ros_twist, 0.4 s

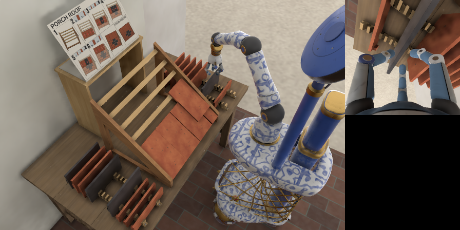R 510 -284 875, 0 0 -100, 100 -2 0, 39, tips 0 -28 146, 24 14 147, -23 14 147. Base. Camera -30 1040 2173, 34 -53 -78, -85 -53 -1

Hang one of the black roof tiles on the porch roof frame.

twist: {linear: {x: 0.000, y: -0.003, z: -0.071}, angular: {x: 0.00, y: 0.00, z: 0.00}}
gripper: {position: 0.024}
thumb: {thumb_x: 0.000, thumb_y: 0.014, thumb_z: 0.000}
index: {index_x: -0.012, index_y: -0.006, index_z: 0.000}
middle: {middle_x: 0.015, middle_y: -0.008, middle_z: 0.000}
cmd_vel: {linear: {x: 0.000, y: 0.000}, angular: {z: 0.000}}
